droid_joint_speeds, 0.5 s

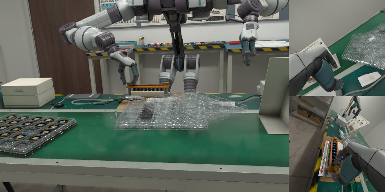R joints 80 60 -71 124 81 -53 -24, 533 -119 86, 1 0 -100, 17 99 0, 29, tips 20 34 153, 34 83 155, 9 82 154. L joints 64 95 -48 127 55 -54 57, 580 480 208, 1 0 -100, -98 -17 -1, 30, tips 22 -23 153, 22 -93 155, 9 -54 92. Torso joints 441. Base. Camera 1962 519 441, -90 -35 -27, -34 94 -6

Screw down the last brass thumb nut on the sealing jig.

[0.18, -0.37, -0.05, -0.43, 0.69, -0.91, -1.68, 0.79, 0.003, 0.006, 0.001, -0.002, -0.008, 0.000, 0.000, -0.006, 0.002, 0.00, 0.00, 0.00, 0.00, 0.00, 0.00, 0.00, 0.75, 0.000, 0.000, 0.000, 0.000, 0.000, 0.000, 0.000, 0.000, 0.000, 0.000, 0.000, 0.000, 0.000]
